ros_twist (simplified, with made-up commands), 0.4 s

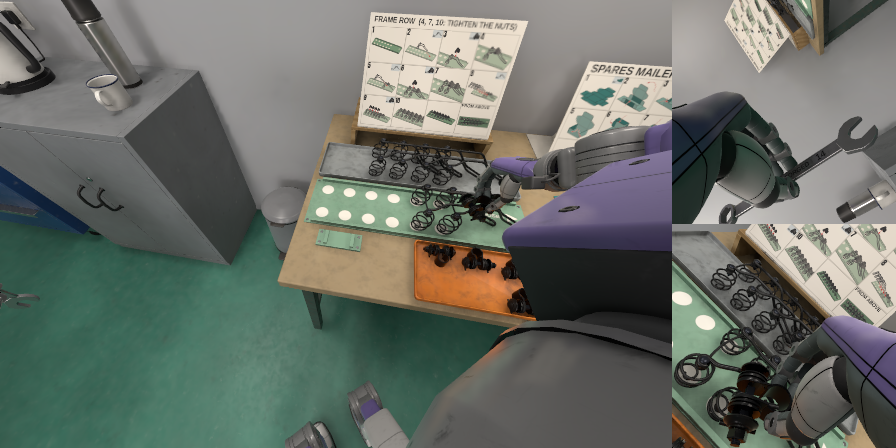R 271 -497 157, 0 1 -100, 91 -42 0, 20, tips 15 27 124, 23 65 126, 5 61 125, -10 43 56. L 494 345 239, 100 -1 0, 1 100 0, 7, tips 14 -37 125, 22 -59 126, 4 -59 126, -10 -41 66. Base. Head -30 55. Camera 134 -36 560, 50 -29 -82, -50 -87 0

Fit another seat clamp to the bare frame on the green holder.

right_twist: {linear: {x: 0.094, y: -0.080, z: -0.038}, angular: {x: 0.00, y: 0.00, z: -0.94}}
right_gripper: {position: 0.006}
right_thumb: {thumb_x: 0.000, thumb_y: 0.000, thumb_z: -0.002}
right_index: {index_x: 0.000, index_y: 0.000, index_z: 0.000}
right_middle: {middle_x: 0.002, middle_y: 0.003, middle_z: 0.000}
right_ring: {ring_x: 0.000, ring_y: 0.000, ring_z: 0.000}
left_twist: {linear: {x: 0.000, y: 0.000, z: 0.000}, angular: {x: 0.00, y: 0.00, z: 0.00}}
left_gripper: {position: 0.000}
left_thumb: {thumb_x: 0.000, thumb_y: 0.000, thumb_z: 0.000}
left_index: {index_x: 0.000, index_y: 0.000, index_z: 0.000}
left_middle: {middle_x: 0.000, middle_y: 0.000, middle_z: 0.000}
left_ring: {ring_x: 0.000, ring_y: 0.000, ring_z: 0.000}
cmd_vel: {linear: {x: 0.000, y: 0.000}, angular: {z: 0.000}}
head: {pan: 0.00, tilt: 0.00}
